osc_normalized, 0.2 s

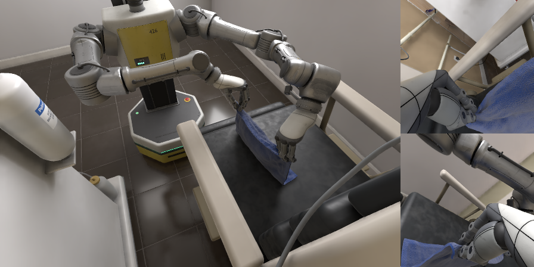R 563 266 757, 29 18 -94, 38 88 29, 0, tips 17 39 136, 25 54 136, 6 53 137, -11 51 132. L 817 302 758, 31 4 -95, -36 93 -8, 0, tips 17 -42 135, 26 -54 136, 6 -55 137, -11 -51 131. Camera 1044 -33 1299, -59 16 -79, 32 94 -5

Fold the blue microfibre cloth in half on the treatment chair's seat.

[0.022, -0.152, -0.167, -0.027, -0.005, 0.012, 1.00, 0.000, 0.000, 0.000, 0.000, 0.000, 0.000, 0.000, 0.000, 0.000, 0.000, 0.000, 0.000, 0.024, -0.152, -0.167, 0.037, 0.033, -0.012, 1.00, 0.000, 0.000, 0.000, 0.000, 0.000, 0.000, 0.000, 0.000, 0.000, 0.000, 0.000, 0.000]
